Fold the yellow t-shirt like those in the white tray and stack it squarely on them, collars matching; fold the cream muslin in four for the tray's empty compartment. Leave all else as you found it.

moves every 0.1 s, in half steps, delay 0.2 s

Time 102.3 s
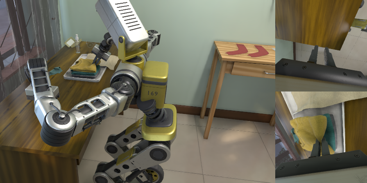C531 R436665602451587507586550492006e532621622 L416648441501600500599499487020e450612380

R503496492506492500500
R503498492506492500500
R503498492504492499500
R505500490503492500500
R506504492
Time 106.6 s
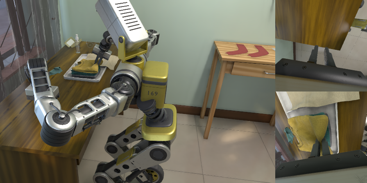C531 R440664600462592506592538494036e528621623 L416648441501600500599499487020e450612380

R508474500498500480500
R510468499498500480500
R507462499496502479500
R507456499496504476500
R503450503497506473500
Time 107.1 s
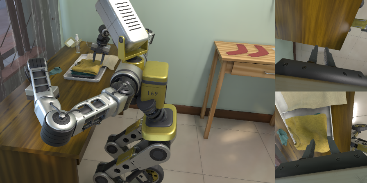C531 R443658600478597504597522493040e520620625 L416648441501600500599499487020e450612380

R497446506497508473500e432484501
R496462504498508480500e453484500
hold
R500500503
hold
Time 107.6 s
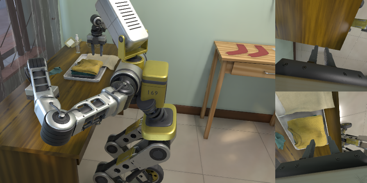C531 R443646601500600501599500487040e505617626 L416648441501600500599499487020e450611380

R500500500500498500536
R504502499500490500500
R508506500500478500500
R511508500500472500500
R511506500500470500500
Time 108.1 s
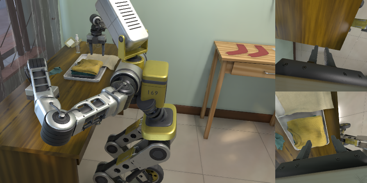C531 R444646601500600501599500489076e505617626 L416648441501600500599499487020e450611380

R511506500500468500500
R511506500500468500500
R511508500500470500500
R511508500499470499500
R511508500499468499500
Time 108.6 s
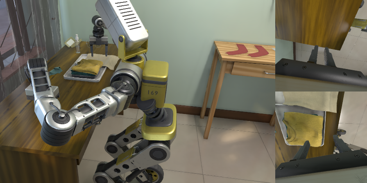C531 R447648601500600502598500520076e510618626 L416648441501600500599499487020e450611380

R511506500500468500500
R511508500500470500500
R508510500500470500500
R507512499500470500500
R507512499500472500500
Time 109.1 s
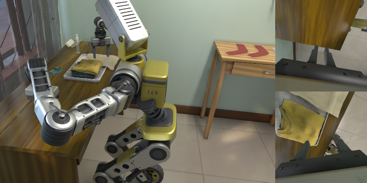C531 R450650601500600501588499547076e513619626 L416648441501600500599499487020e450611380

R508512500500472500500
R507512502500470500500
R506512500500470500500
R507510499500470500500
R508510500500470500500
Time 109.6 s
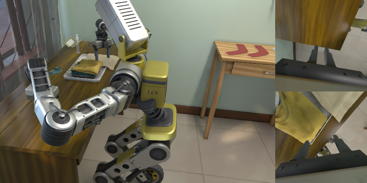C531 R452653601500600501572499569076e516619625 L416648441501600500599499487020e450611380

R508512500500470500500
R506512500500472500500
R506512500501472499500
R506514500501470499500
R503518500499468499500
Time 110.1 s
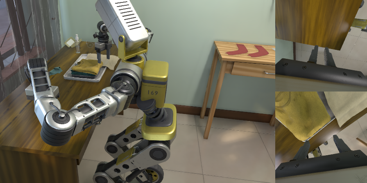C531 R453656601500600501553499585076e519619625 L416648441501600500599499487020e450611380

R503518500499468499500
R503518500500470500500
R501520499500470500500e508506500
R500520500500470500500e506506500
R499530501500478500500e503504500
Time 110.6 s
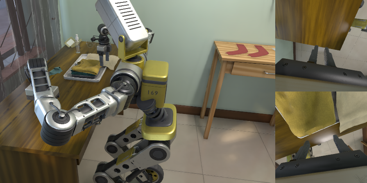C531 R454661601500600501527499596076e521619625 L416648441501600500599499487020e450611380

R496544501500490500500e503500500
R496538501e501500501
Re503500500
R500502500
hold
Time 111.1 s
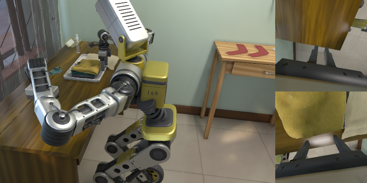C531 R454669601501600501511499599076e521620625 L416648441501600500599499487020e450611380

hold
R497500500
R494502500
R493504501
R493504501
R493504501
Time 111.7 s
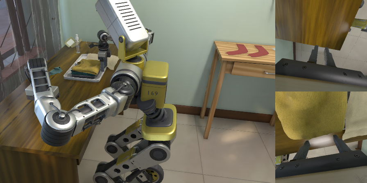C531 R453670601501600501511499599076e521620625 L416648441501600500599499487020e450611380

R494504500
R492502500
R490502501
R489500503
R490500501
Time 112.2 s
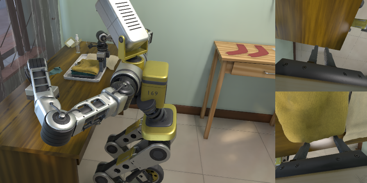C531 R451671601500600501511499599076e518620625 L416648441501600500599499487020e450611380

R490500501
R490500501
R489500503
R489500503
R490500501
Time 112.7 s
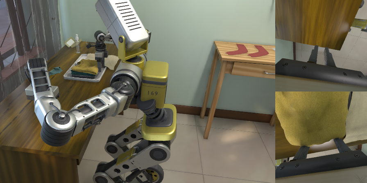C531 R448671602501600501511499599076e516621626 L416648441501600500599499487020e450611380

R489500500
R492500500
hold
hold
R499500501
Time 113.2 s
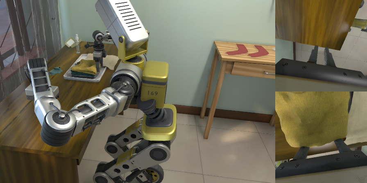C531 R446671602501600501511499599076e513621626 L416648441501600500599499487020e450611380

R496498501
R494498500
R494498500
R494498500
R494498500
R494498500
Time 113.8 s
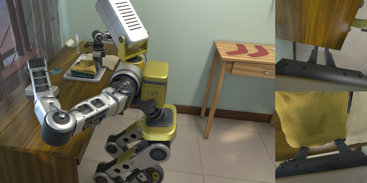C531 R445670602501600501512499599076e512621626 L416648441501600500599499487020e450611380

R496498501
R496500501
hold
hold
hold
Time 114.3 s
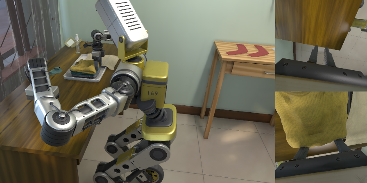C531 R444670602500600501511499599076e511621626 L416648441501600500599499487020e450611380

R511500497
R521498496
R526496498
R523496498
R520490498
R517482498
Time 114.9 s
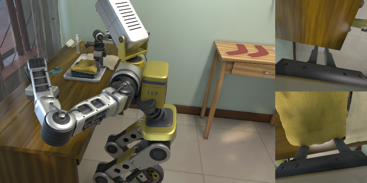C531 R448669602500600501512499599076e516620626 L416648441501600500599499487020e450611380

R517478498
R514478498
R510474499500504500500
R501470499500508500500
R500468497500510500500
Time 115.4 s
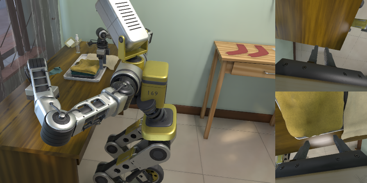C531 R452665601500600501511499599076e519620625 L416648441501600500599499487020e450611380

R499468496500510500500
R500470497500510500500
R499470499500510500500
R495468494500512500500
R489466491500514500500
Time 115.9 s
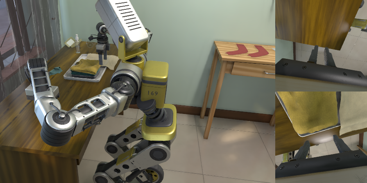C531 R452656600500600501521499598076e517620625 L416648441501600500599499487020e450611380

R486466488500516500500
R488468490500514500500
R493480493500510500500
hold
R500500500
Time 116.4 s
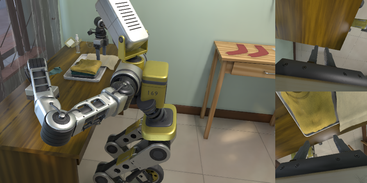C531 R449648598500600501533499595076e510619626 L416648441501600500599499487020e450611380

R500500500
hold
R499500496499500499500
R497502489496500498500
R495504480492500500500
R494506467487502498500
R493504455482502498500
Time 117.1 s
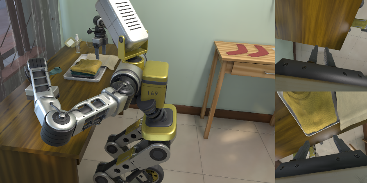C531 R449647596501600499534501594076e509619626 L416648441501600500599499487020e450611380

R490504443476504495500
R491502432472506494500
R491498421466508491500
R493492411464512488500
R493484402458516485500
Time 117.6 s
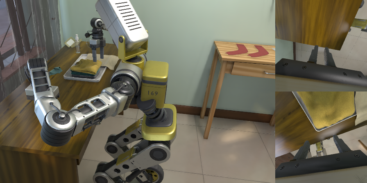C531 R447648582504598479538518591076e503619626 L416648441501600500599499487020e450611380

R492472392454520480500e469494496 Le500500500
R489456387450526476500
R485438385444532470500
R481422386440538463500e469498493
R473404390440542454500e469490493
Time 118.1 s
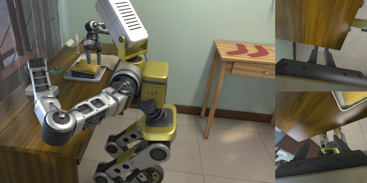C531 R445643557512583445555540573076e496618625 L416648441501600500599499487020e450611380

R465390401439544444500e469492493
R454380414437544436500e468496492
R445376428436544426500e469494491
R434376442437542416500e469492491
R419380458439540406500e468490489
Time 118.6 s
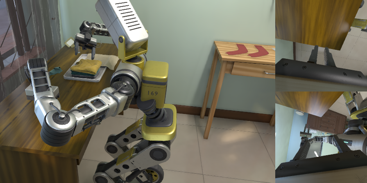C531 R436614528509530405595527517076e485617623 L416648441501600500599499487020e450612380

R405392472439536398500e466488488
R394412484439534392500e462490483
R386436495440532387500e465490483
R380462504440528381500e464490482
R377494509443528378500e465486481
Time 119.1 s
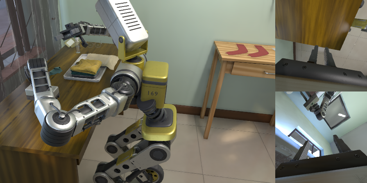C531 R415588519482484403586450492076e477614620 L416648441501600500599499487020e450612380

R384524511444528377500
R396550513445530378500
R410570516451532381500
R430584522457536387500
R454590527461540394500
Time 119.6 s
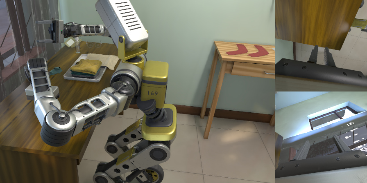C531 R383590520433489427485405529076e466608613 L416648441501600500599499487020e450611380

R474590533466542403500
R492586538471544409500
R510580537477546414500
R527576538482548420500e493474487
R540568537485546426500e496472487
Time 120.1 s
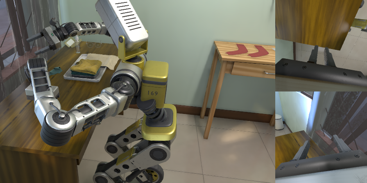C531 R374611528421534449439456566076e463605610 L416648441501600500599499487020e450611380

R551560534489546430500e496478490
R561552533493544435500e495480489
R567542530498540439500e496478487
R570534527502538443500
R569524526504536449500
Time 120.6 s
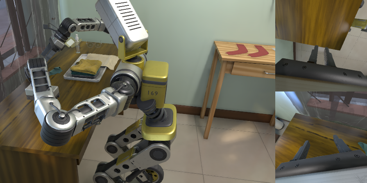C531 R387630538445580474464506593076e462598607 L416648441501600500599499487020e450612380

R566516523507532455500
R563510520508528459500
R559504519510526463500
R553498518509522469500
R545496515509518475500
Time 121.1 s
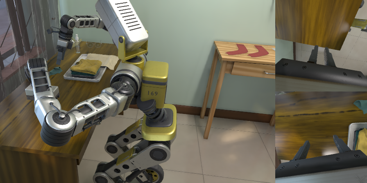C531 R405635544478597490497510599076e461594604 L416648441501600500599499487020e450612380

R536496512508514479500
R531496509506512483500
R522496509505508487500
R514498506504504493500
hold
